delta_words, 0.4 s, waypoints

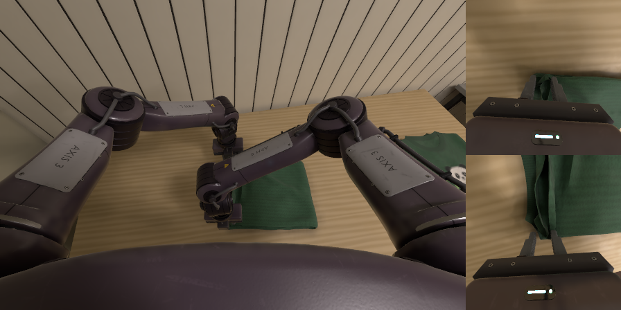R -19 699 162, 10 100 0, 100 -10 0, 31. L -8 696 408, 9 100 0, 100 -9 -1, 30. Base. Head 0 58. Camera 736, 0 85 53, 100 0 0

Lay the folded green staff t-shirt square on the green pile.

R left 7 away 1 tipleft 1 open 10 L left 7 down 1 near 1 tipleft 1 open 10 B500500500 E499500
